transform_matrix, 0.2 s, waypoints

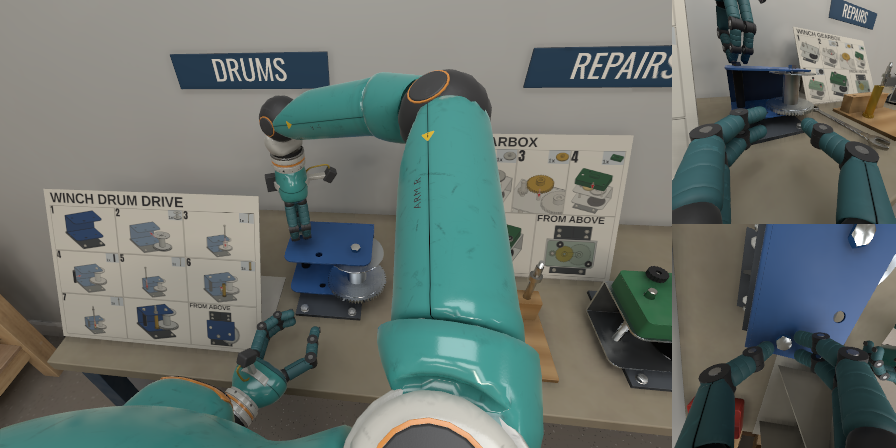R 564 -135 148, -1 0 -100, -99 -11 1, 22, tips 0 -20 146, 12 19 147, -12 19 147. L 378 -124 74, 79 -61 0, -61 -79 0, 38, tips 0 28 145, 12 -27 147, -12 -27 146. Base. Camera -11 -182 648, 75 -4 -66, -10 -99 -6
right matrix: 0.110 -0.994 -0.007 0.564 -0.994 -0.110 0.000 -0.135 -0.001 0.007 -1.000 0.148; gripper: 0.022; thumb: 0.000 -0.020 0.146; index: 0.012 0.019 0.147; middle: -0.012 0.019 0.147
left matrix: 0.001 -0.609 0.793 0.378 -0.004 -0.793 -0.609 -0.124 1.000 -0.003 -0.003 0.074; gripper: 0.038; thumb: 0.000 0.028 0.145; index: 0.012 -0.027 0.147; middle: -0.012 -0.027 0.146
base: 0.000 0.000 0.000

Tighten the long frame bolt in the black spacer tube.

right matrix: 0.111 -0.994 -0.007 0.564 -0.994 -0.111 0.000 -0.135 -0.001 0.007 -1.000 0.148; gripper: 0.020; thumb: 0.000 -0.017 0.146; index: 0.012 0.017 0.147; middle: -0.012 0.017 0.147
